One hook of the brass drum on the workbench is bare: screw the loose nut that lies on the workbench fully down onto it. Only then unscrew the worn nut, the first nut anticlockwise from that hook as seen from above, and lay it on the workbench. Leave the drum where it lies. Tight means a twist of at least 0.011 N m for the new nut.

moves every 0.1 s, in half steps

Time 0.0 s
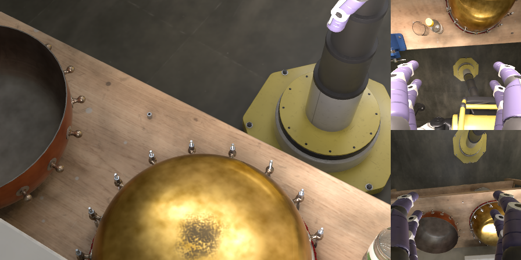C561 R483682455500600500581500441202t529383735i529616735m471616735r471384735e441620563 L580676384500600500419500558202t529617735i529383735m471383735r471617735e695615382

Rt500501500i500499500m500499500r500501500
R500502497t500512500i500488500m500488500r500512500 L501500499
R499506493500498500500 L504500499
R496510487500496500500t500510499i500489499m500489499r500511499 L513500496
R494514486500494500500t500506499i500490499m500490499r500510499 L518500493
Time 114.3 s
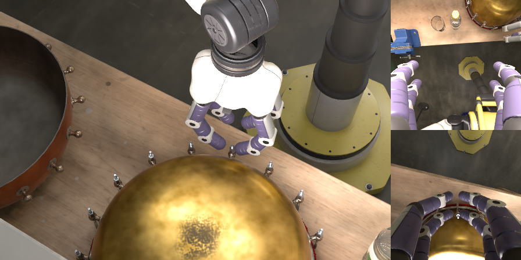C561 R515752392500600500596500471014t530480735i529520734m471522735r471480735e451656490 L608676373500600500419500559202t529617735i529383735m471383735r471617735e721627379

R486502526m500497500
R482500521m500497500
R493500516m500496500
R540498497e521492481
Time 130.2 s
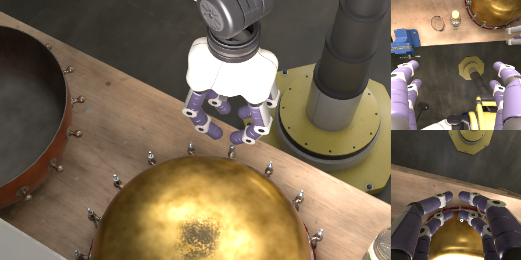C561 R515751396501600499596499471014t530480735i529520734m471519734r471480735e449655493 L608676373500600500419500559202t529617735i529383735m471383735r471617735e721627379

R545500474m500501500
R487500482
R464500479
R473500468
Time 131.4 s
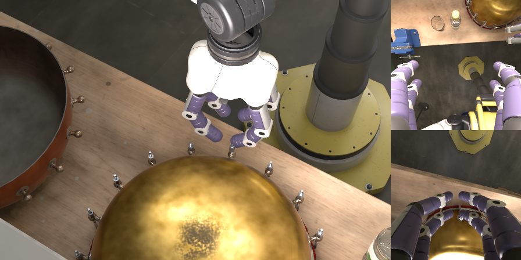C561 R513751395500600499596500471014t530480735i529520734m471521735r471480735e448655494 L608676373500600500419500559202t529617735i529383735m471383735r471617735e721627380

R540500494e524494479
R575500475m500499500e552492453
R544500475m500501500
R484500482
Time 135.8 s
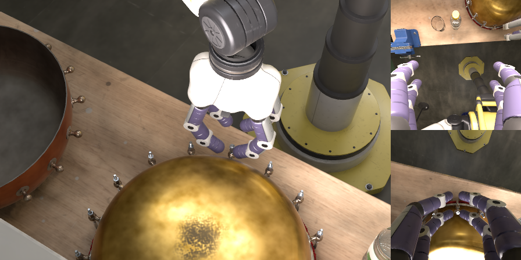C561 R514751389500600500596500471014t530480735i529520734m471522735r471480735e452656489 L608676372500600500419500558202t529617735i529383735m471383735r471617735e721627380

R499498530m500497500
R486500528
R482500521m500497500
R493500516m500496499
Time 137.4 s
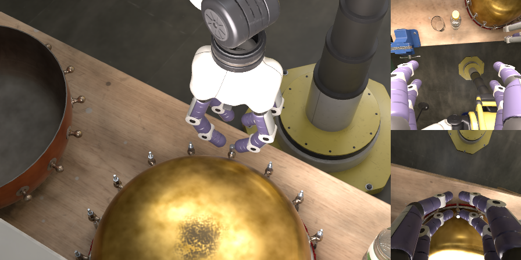C561 R515751393500600499596500471014t530480735i529520734m471522735r471480735e450655491 L608676372500600500419500559202t529617735i529383735m471383735r471617735e721627379

R483498523m500497499
R495500517
R538498495e524492479
R573500477m500500499e550490454
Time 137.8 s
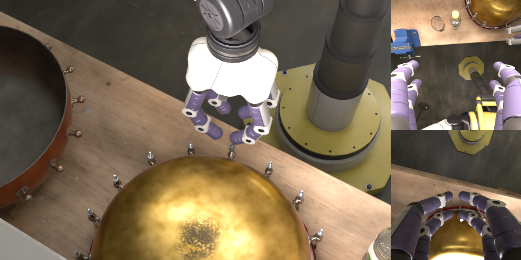C561 R515750395501600499596499471014t530480735i529520734m471519734r471480735e449654493 L608676373500600500419500559202t529617735i529383735m471383735r471617735e721627379

R544500475m500501500
R484502482501500501500
R463500478
R474500469
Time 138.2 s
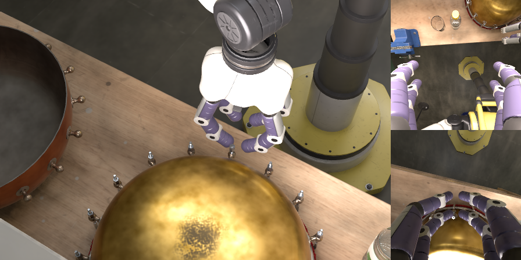C561 R518750391500600501596501471014t530480735i529520734m471520734r471480735e453655488 L608676373500600500419500559202t529617735i529383735m471383735r471617735e721627379

R481500479
R479500499
R485500519e487490519
R500500528
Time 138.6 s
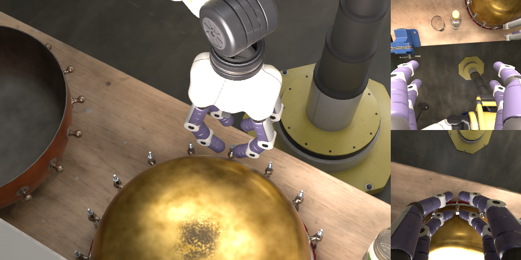C561 R514750390500600500596500471014t530480735i529520734m471522735r471480735e452656489 L608676373500600500419500558202t529617735i529383735m471383735r471617735e721627379

R499500530
R486500526m500497499 L500500500
R482498521m500497499
R493498516
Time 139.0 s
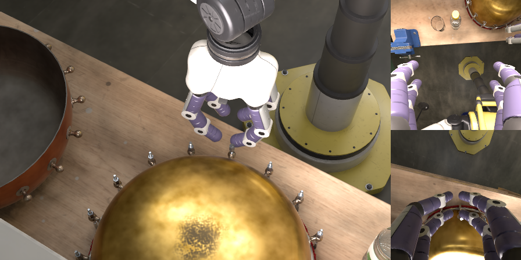C561 R513750395500600499596500471014t530480735i529520734m471521735r471480735e448655494 L608676372500600500419500558202t529617735i529383735m471383735r471617735e721627379

R540500494e522494480
R575500478e549492456
R546500475m500501500e538496464
R488500480e506504491
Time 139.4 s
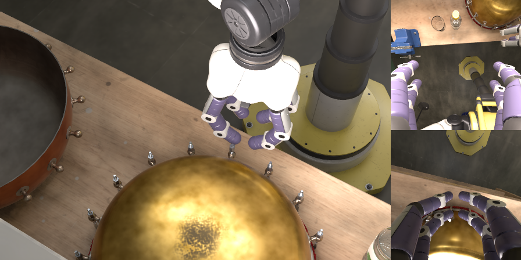C561 R522750392499600501596501471014t530480735i529520734m471519734r471480735e454654488 L609676372500600500419500558202t529617735i529383735m471383735r471617735e720626380

R463500478e494508500
R473500468
R481500479
R479500499
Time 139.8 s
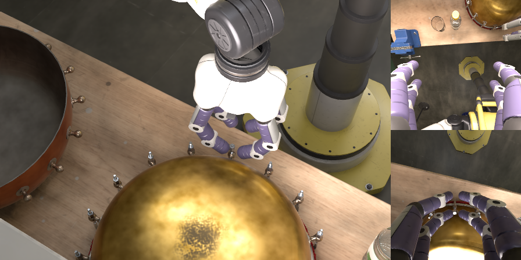C561 R516750388500600501596500471014t530480735i529520734m471520734r471480735e454656487 L608676372500600500419500559202t529617735i529383735m471383735r471617735e721627379

R485500519
R499500527
R499500530m500497500
R488500527
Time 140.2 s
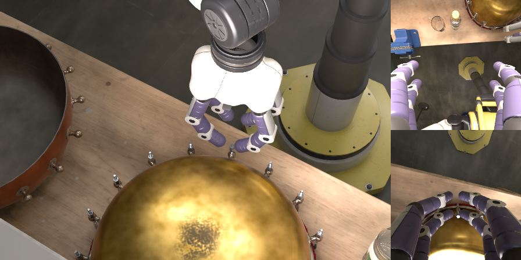C561 R515750393500600500596500471014t530480735i529520734m471522735r471480735e450655491 L608676372500600500419500559202t529617735i529383735m471383735r471617735e721627379

R483500523m500496500e485494521
R494500514
R538498495
R575500478m500501500e548494454
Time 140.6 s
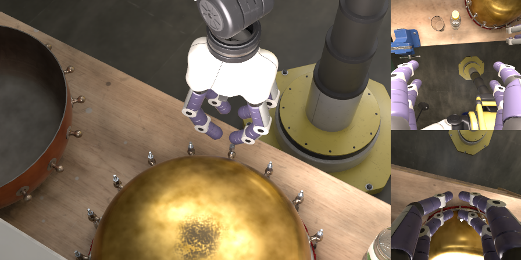C561 R516750395501600499596499471014t530480735i529520734m471518735r471480735e449654493 L608676373500600500419500559202t529617735i529383735m471383735r471617735e721627379

R542502477
R486500480
R463500478
R474500469
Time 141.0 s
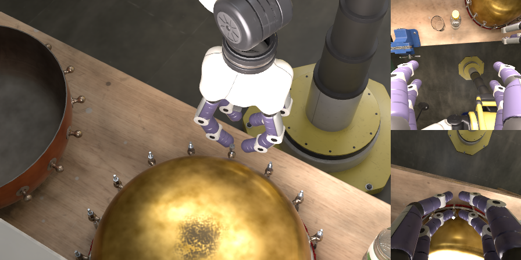C561 R518750391500600501596501471014t530480735i529520734m471520735r471480735e453655488 L608676373500600500419500559202t529617735i529383735m471383735r471617735e721627379

R484500479
R479500499e492498509
R485500519e486490520
R499500527
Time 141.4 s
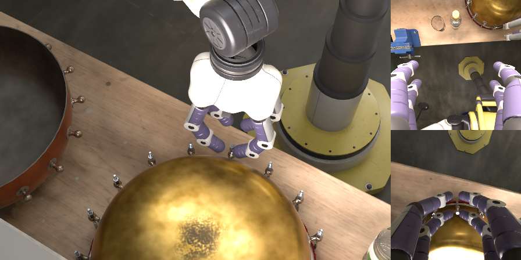C561 R514750390500600501596500471014t530480735i529520734m471522735r471480735e452655489 L608676373500600500419500558202t529617735i529383735m471383735r471617735e721627379

R497500528
R488498527m500497499
R483498523
R495500517m500496498
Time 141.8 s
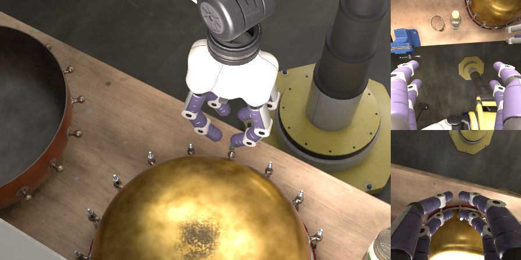C561 R513750395500600499596500471014t530480735i529520734m471521735r471480735e448655493 L608676373500600500419500558202t529617735i529383735m471383735r471617735e721627379

R538500495e522494480
R573500477m500499500e549490456
R544500475m500501501
R484500482
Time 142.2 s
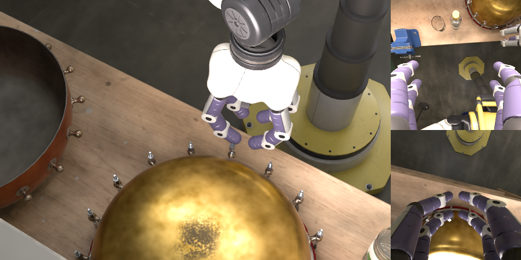C561 R522750392499600501596501471014t530480735i529520734m471519734r471480735e454653488 L609676372500600500419500558202t529617735i529383735m471383735r471617735e720626379

R463500478
R477500469
R491500483
R492500503
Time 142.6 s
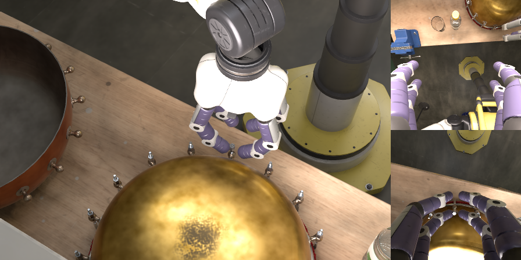C561 R517750388500600501596500471014t530480735i529520734m471519735r471479735e453656487 L608676372500600500419500559202t529617735i529383735m471383735r471617735e721627379

R492500509
hold
hold
hold
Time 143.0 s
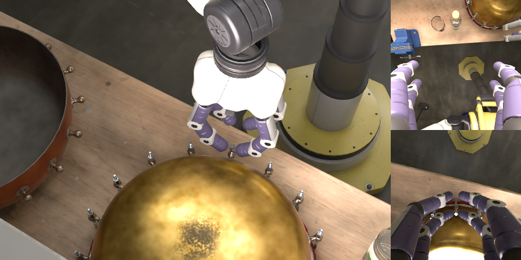C561 R516750389500600500596500471014t530480735i529520734m471519735r471480735e452656488 L608676372500600500419500558202t529617735i529383735m471383735r471617735e721627379

R491500497
R486500497
R493500507e496492510
R503500523
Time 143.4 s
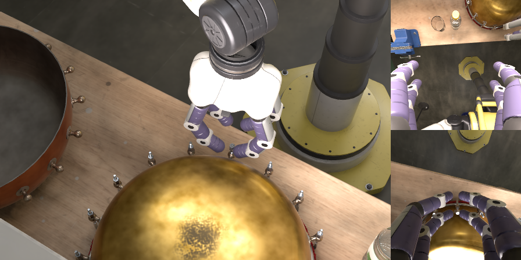C561 R514750389500600500596500471014t530480735i529520734m471522735r471480735e452656489 L608676372500600500419500558202t529617735i529383735m471383735r471617735e721627379

R499498530
R486498528m500497499
R483500523
R494500514m500496498
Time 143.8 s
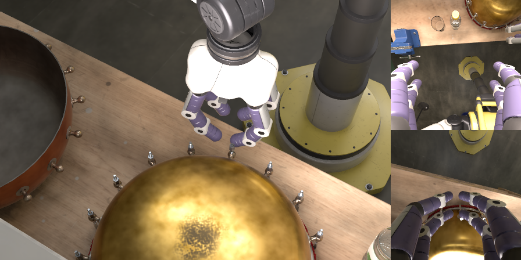C561 R513750395500600499596500471014t530480735i529520734m471521735r471480735e448654494 L608676372500600500419500559202t529617735i529383735m471383735r471617735e721627379

R540498494e522494480
R575500478m500500499e549490456
R542500477m500501501
R484500482m500502501
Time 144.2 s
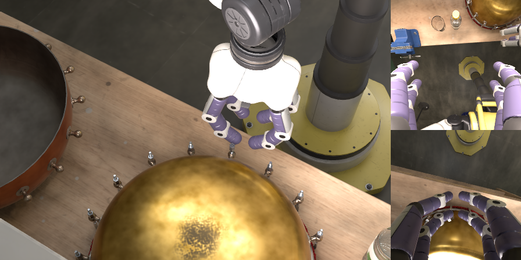C561 R522750392499600501596501471014t530480735i529520734m471519734r471480735e454653488 L609676372500600500419500558202t529617735i529383735m471383735r471617735e720626379

R463500478
R474500466
R483500478
R480500500e492498511
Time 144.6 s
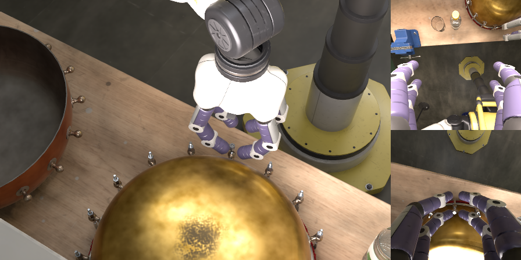C561 R516750388500600501596500471014t530480735i529520734m471520734r471480735e453656487 L608676372500600500419500559202t529617735i529383735m471383735r471617735e721627379

R486500520e486490520
R500500528e485490521
R497500528e485492521
R486500526m500497499e482496521
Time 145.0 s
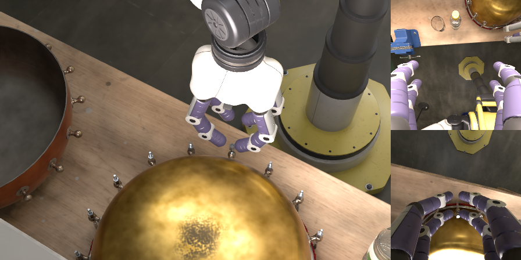C561 R515750393500600500596500471014t530480735i529520734m471522735r471480735e450654491 L608676372500600500419500559202t529617735i529383735m471383735r471617735e721627379

R482498521
R493498516
R538500495m500497499
R575500478m500499500e549494456
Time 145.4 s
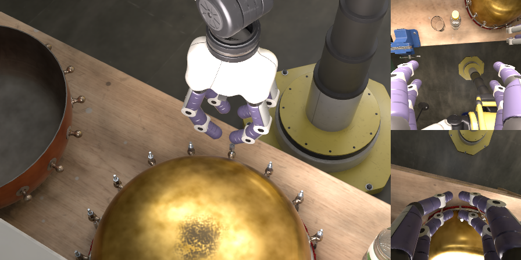C561 R515750395501600499596499471014t530480735i529520734m471519734r471480735e449654493 L608676373500600500419500559202t529617735i529383735m471383735r471617735e721627379

R545500474m500501500
R487500482
R463500478
R473500468
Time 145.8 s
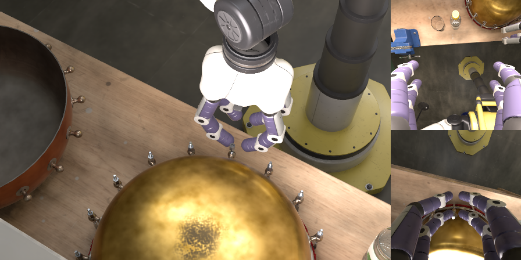C561 R518750391500600501596501471014t530480735i529520734m471520734r471480735e454655488 L608676373500600500419500559202t529617735i529383735m471383735r471617735e721627379

R483500478
R479500499e490498510
R485500519e486490520
R500500528
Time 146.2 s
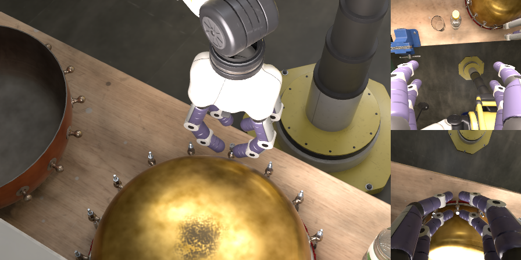C561 R514750389500600501596500471014t530480735i529520734m471522735r471480735e452655489 L608676373500600500419500558202t529617735i529383735m471383735r471617735e721627379

R499500530m500498500
R486498526m500497500
R483498523
R495500517m500496499
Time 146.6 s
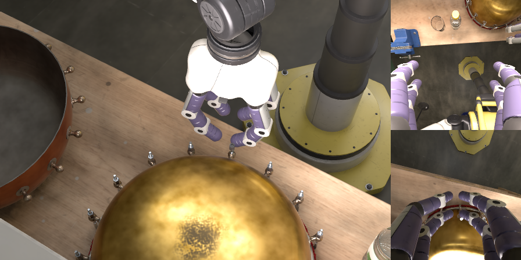C561 R513750395500600499596500471014t530480735i529520734m471521735r471480735e448654494 L608676373500600500419500558202t529617735i529383735m471383735r471617735e721627379

R540500494e522492480
R573500477m500500499e550490454
R542500474m500501500
R487502482
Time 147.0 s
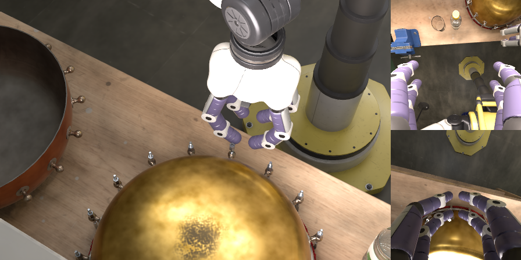C561 R522750392499600501596501471014t530480735i529520734m471519734r471480735e454653488 L609676372500600500419500558202t529617735i529383735m471383735r471617735e720627379

R463500478
R474500469
R483500478 L503502497
R479500499
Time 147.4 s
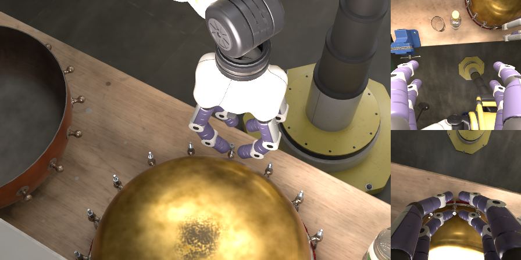C561 R516750388500600501596500471014t530480735i529520734m471520735r471479735e453656487 L608676372500600500419500559202t529617735i529383735m471383735r471617735e720627379

R485500519e486490520
R499500527
R499500530
R486498526m500497499
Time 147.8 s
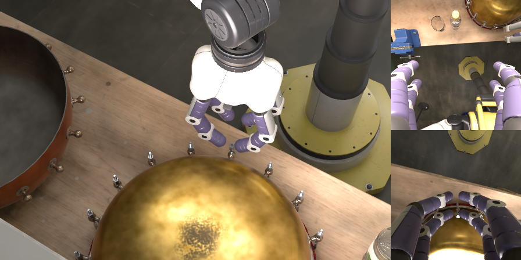C561 R515750392500600500596500471014t530480735i529520734m471522735r471480735e450654491 L608676372500600500419500559202t529617735i529383735m471383735r471617735e721627379

R482498524
R495500517
R540500494e522494480
R573500477e550492454
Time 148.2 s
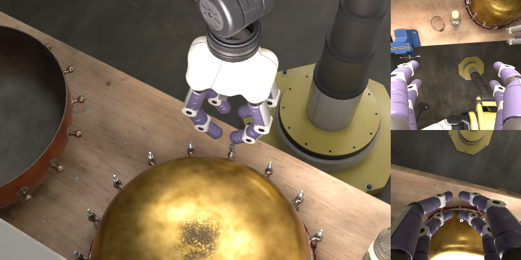C561 R516750395501600499596499471014t530480735i529520734m471519734r471480735e449654493 L608676373500600500419500559202t529617735i529383735m471383735r471617735e721627379

R544500475e536496466
R487500482m500501500
R463500478
R474500469
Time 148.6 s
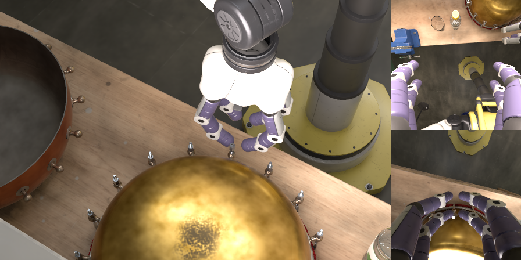C561 R518749391500600501596501471014t530480735i529520734m471520734r471479735e454654488 L608676373500600500419500559202t529617735i529383735m471383735r471617735e721627379

R481500479
R479500499
R485500519e487492519
R499500527e487486521
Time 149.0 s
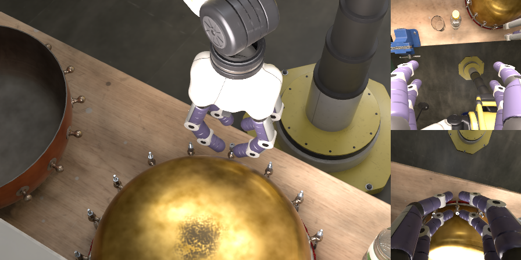C561 R514750389500600500596500471014t530480735i529520734m471522735r471480735e452655489 L608676373500600500419500558202t529617735i529383735m471383735r471617735e721627379

R499500530m500498500
R486498526m500497500
R483500523m500497499
R494500514m500496499
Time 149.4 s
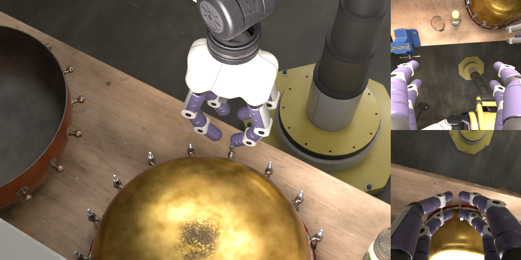C561 R513750395500600499596500471014t530480735i529520734m471521735r471480735e448654494 L608676373500600500419500558202t529617735i529383735m471383735r471617735e721627379

R540500494
R575500478m500499500e549492456
R542500477m500501500
R486498480
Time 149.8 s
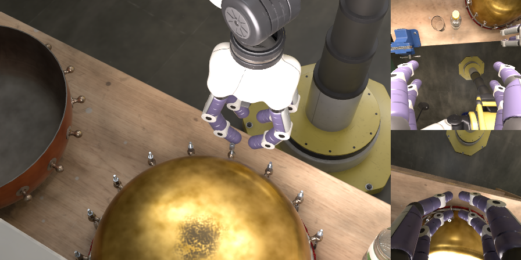C561 R522749392499600501596501471014t530480735i529520734m471519734r471480735e454653488 L609676372500600500419500558202t529617735i529383735m471383735r471617735e720627379

R463500478
R476502468
R491500480
R493500504
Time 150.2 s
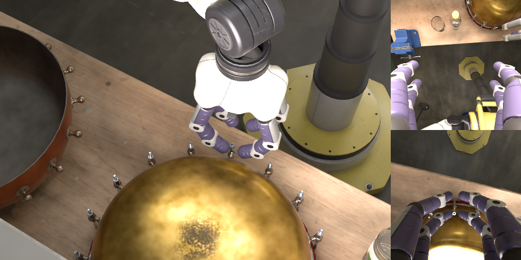C561 R517749388500600501596500471014t530480735i529520734m471519734r471479735e454656487 L608676372500600500419500559202t529617735i529383735m471383735r471617735e720627379

R492500511
hold
hold
hold
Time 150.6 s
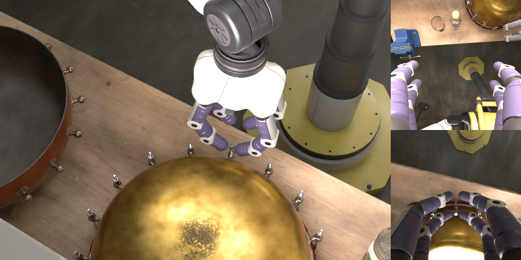C561 R516750389500600500596500471014t530480735i529520734m471519734r471480735e452656488 L608676372500600500419500558202t529617735i529383735m471383735r471617735e721627379

R491498497e501496501
R484500496e499496504
R493500507
R503500523
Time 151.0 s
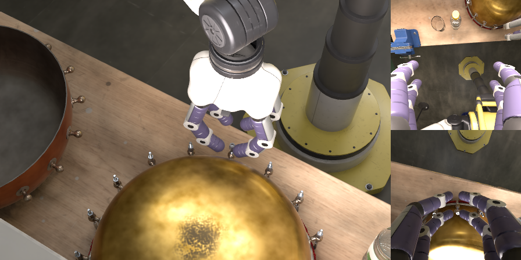C561 R514750389500600500596500471014t530480735i529520734m471522735r471480735e452655489 L608676372500600500419500558202t529617735i529383735m471383735r471617735e721627379

R499498530
R488498527
R483500523m500497499
R493500516m500496499
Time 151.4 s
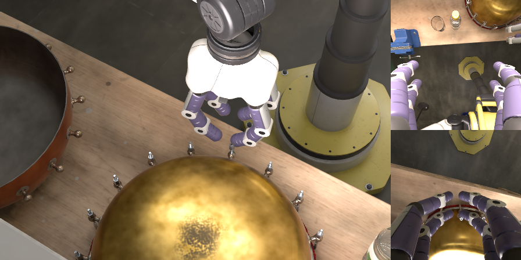C561 R513749395500600499596500471014t530480735i529520734m471521735r471480735e448654493 L608676372500600500419500559202t529617735i529383735m471383735r471617735e721627379

R540498494e524492481
R576498477m500499500e550490454
R545500474m500501500e538496464
R487502482e506504491
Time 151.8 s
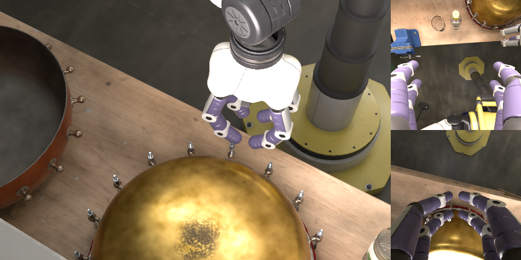C561 R522749392499600501596501471014t530480735i529520734m471519734r471480735e454653488 L609676372500600500419500558202t529617735i529383735m471383735r471617735e720627379

R463502478e493510501
R473500468
R480500478
R479500499
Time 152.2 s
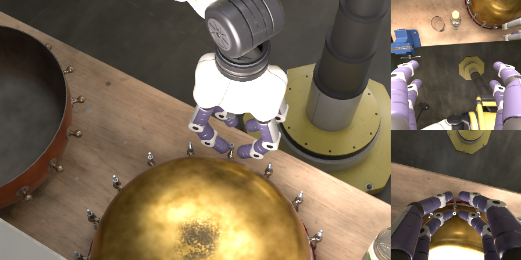C561 R516749388500600501596500471014t530480735i529520734m471519734r471479735e454655487 L608676372500600500419500559202t529617735i529383735m471383735r471617735e720627379

R486498520
R500500528
R497500528m500499500
R486500526m500498500e483490523
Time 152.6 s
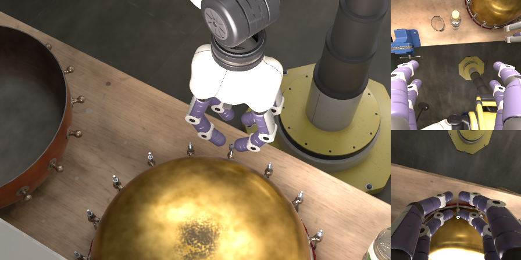C561 R515749392500600500596500471014t530480735i529520734m471521735r471480735e450655491 L608676372500600500419500559202t529617735i529383735m471383735r471617735e721627379

R483498523
R496498516m500497499
R540500497
R573500477m500499500e548496454
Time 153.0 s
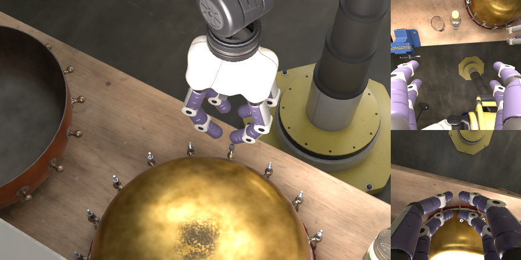C561 R516749395501600499596499471014t530480735i529520734m471519734r471480735e449654493 L608676373500600500419500559202t529617735i529383735m471383735r471617735e721627379

R542500474m500501500e536496466
R486500480e506502494
R464500479
R474502469
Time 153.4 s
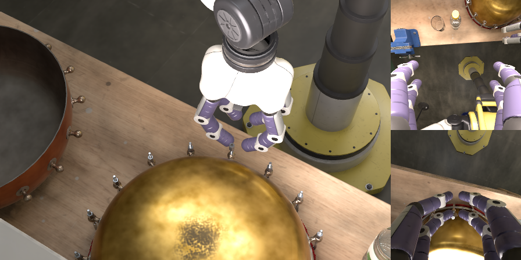C561 R518749391500600501596501471014t530480735i529520734m471520734r471480735e454654488 L608676373500600500419500559202t529617735i529383735m471383735r471617735e721627379

R483500478
R479500499
R485498519
R500500528
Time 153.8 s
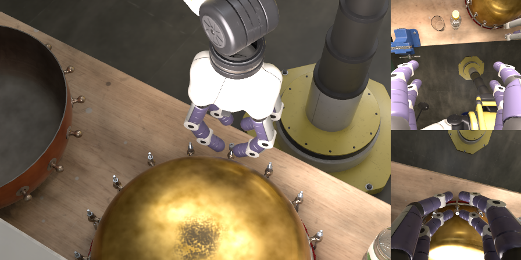C561 R514749389500600500596500471014t530480735i529520734m471522735r471480735e452656489 L608676373500600500419500558202t529617735i529383735m471383735r471617735e721627379

R497500528m500498500e486488523
R486500526e485490521
R483498523m500497500
R496500516m500497499
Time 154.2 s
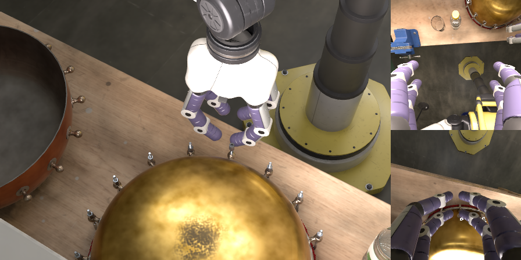C561 R513749395500600499596500471014t530480735i529520734m471521735r471480735e448654494 L608676373500600500419500558202t529617735i529383735m471383735r471617735e721627379

R541500495
R575500475m500500499e550494454
R545500474m500501500
R487500482
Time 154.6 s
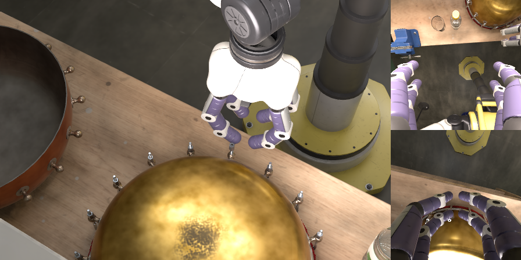C561 R522749392499600501596501471014t530480735i529520734m471519734r471480735e455653488 L609676372500600500419500558202t529617735i529383735m471383735r471617735e720627379

R463500478
R474500469
R483500478
R479500499
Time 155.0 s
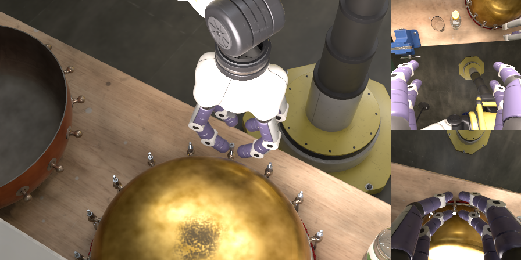C561 R516749388500600501596500471014t530480735i529520734m471520734r471479735e454656487 L608676372500600500419500559202t529617735i529383735m471383735r471617735e720627379

R485500519e486490520
R500500528
R499500530
R486500526
